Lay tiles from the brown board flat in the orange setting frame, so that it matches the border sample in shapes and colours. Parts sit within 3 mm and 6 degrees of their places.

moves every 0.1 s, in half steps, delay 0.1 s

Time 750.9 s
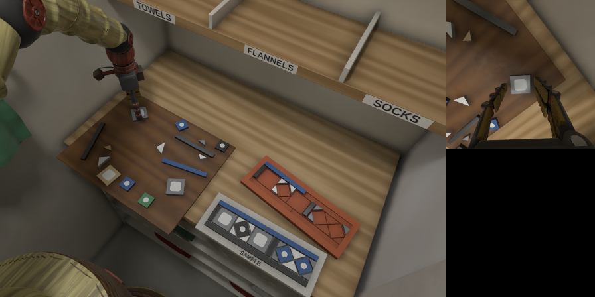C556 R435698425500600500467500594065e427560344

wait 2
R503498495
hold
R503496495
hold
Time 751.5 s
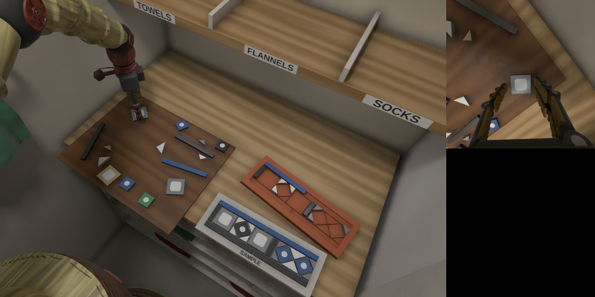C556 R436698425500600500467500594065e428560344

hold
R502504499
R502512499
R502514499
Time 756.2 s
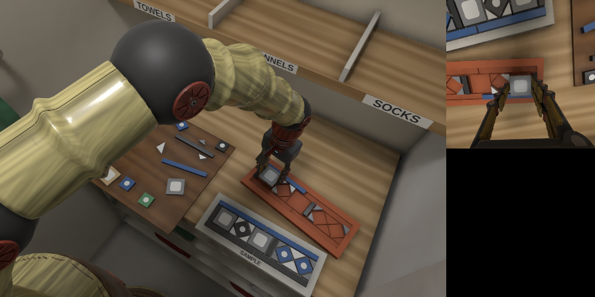C556 R546697362500600500425500566052e486556311

hold
hold
hold
R499504498
R499508498
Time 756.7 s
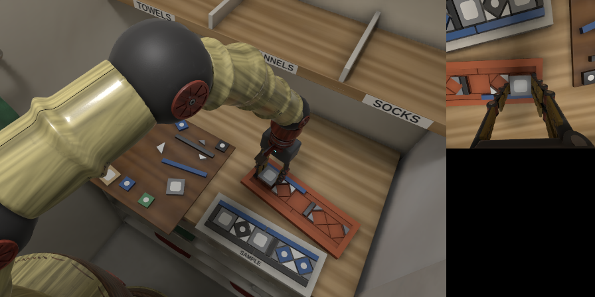C556 R545697362500600500425500566052e486556311

R497510497
R499506498
hold
hold
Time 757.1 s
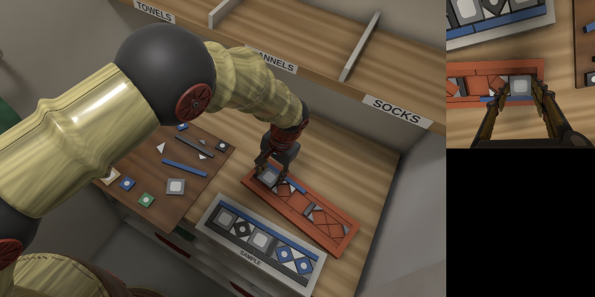C556 R545700362500600500425500566052e487558311

hold
hold
R497496500500500500506
hold
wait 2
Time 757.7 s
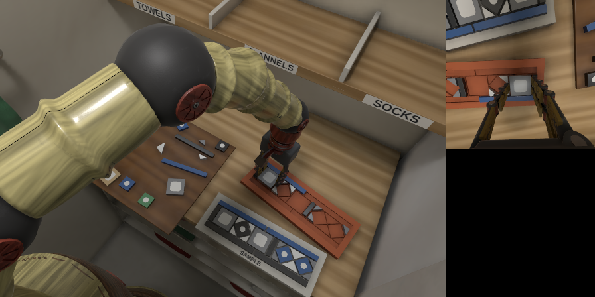C556 R545700362500600500425500566052e487558311

hold
hold
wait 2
R499490498
R496482501500502500500
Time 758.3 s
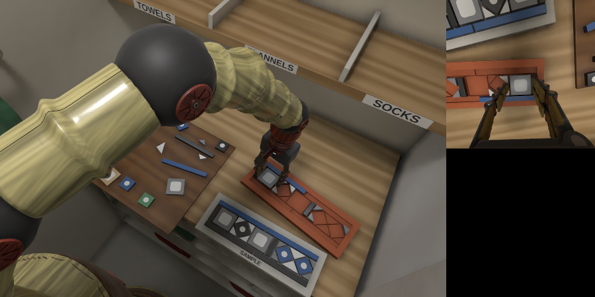C556 R545699362500600500425500566058e487558311

R482474507500510500500
R461472516500522500465
R433480532500538500500
R412488544500550500500
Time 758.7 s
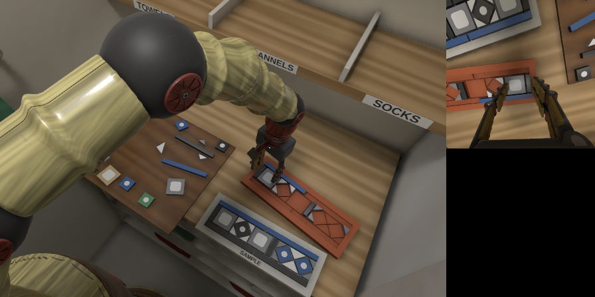C556 R538695366500600500437500577057e482553312

R398496550498558501500
R397494554498562501500
R394496553501562502500
R394496553501562502500
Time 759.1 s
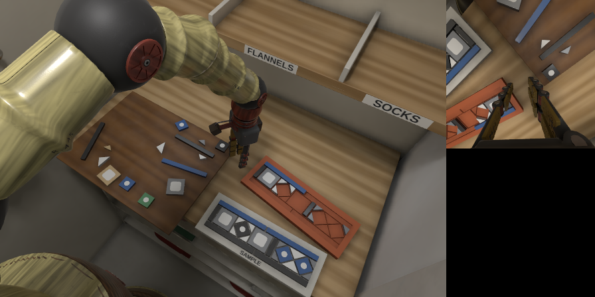C556 R516695378501600500476500597028e470550319

R394498550501564502500
R397498551501564502500
R398498550501562502500
R403500549501558502500
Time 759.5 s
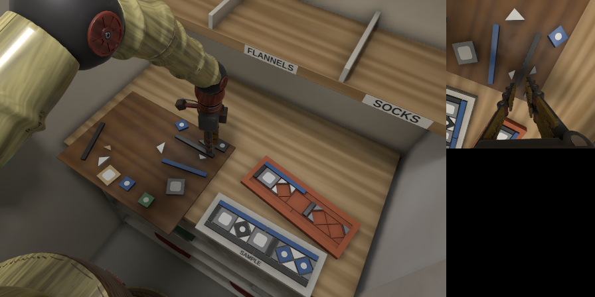C556 R494695389501600500522500598023e458549325

R418506541500550503500
R436508532500540503500
R460508520501526502500
R479506509501514502500
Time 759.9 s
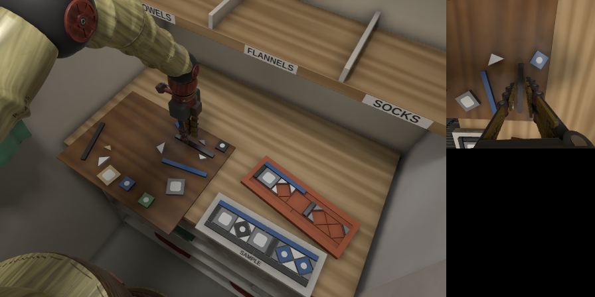C556 R479697397500600499550500587023e451551330

R493506501501506502500
R499502498
hold
hold
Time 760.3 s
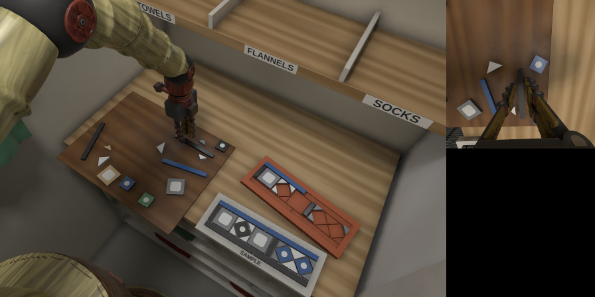C556 R478698397500600500552500585023e451551330

hold
hold
R502498496
R503498495
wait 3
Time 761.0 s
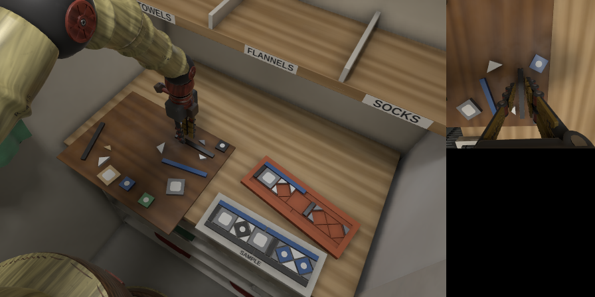C556 R479698397500600500552500585023e451551330

R502506499
R503514497
R503516497500502500500
R502512499
hold
